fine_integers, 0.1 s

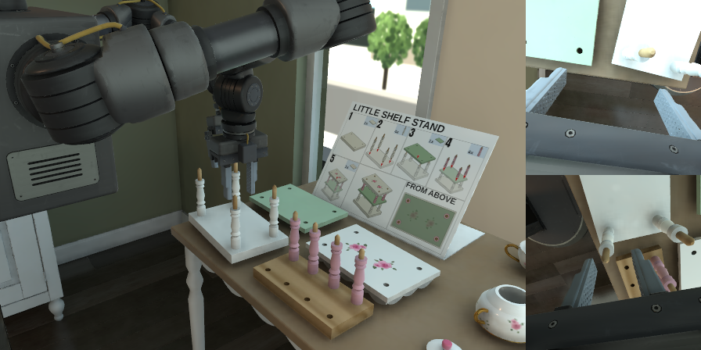R 404 -115 171, 0 1 -100, 100 -9 0, 44. L 540 105 144, -3 -27 -96, -100 7 1, 110. Base. Camera -86 -838 567, 56 73 -38, 80 -60 1
40418,-11544,17098,-23190,-21146,-81,4442,54019,10481,14446,19963,-21270,2669,11000,0,0,0

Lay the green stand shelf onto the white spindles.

44282,-13360,19328,-22930,-21232,-249,7770,58987,10647,10947,20884,-21492,1997,11000,-15,1,5
